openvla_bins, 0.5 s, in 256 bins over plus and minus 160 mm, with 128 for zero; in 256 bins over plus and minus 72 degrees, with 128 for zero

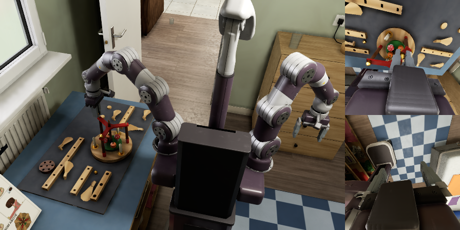R 588 92 1271, -5 76 65, 98 17 -13, 94. L -381 -7 1463, -5 77 64, 27 -61 75, 15. Base. Camera 1166, 5 -76 -65

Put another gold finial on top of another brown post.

128 128 128 128 128 128 255 133 125 138 128 128 128 1 128 128 128
